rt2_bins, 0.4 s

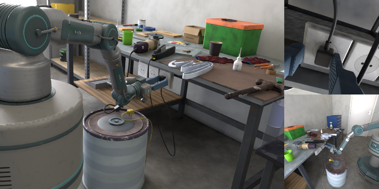R 777 -367 615, 69 -69 21, 71 71 0, 50. Camera -656 -370 1078, 93 6 -37, 9 -99 7

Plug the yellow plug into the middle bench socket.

0 110 148 126 136 135 129 114
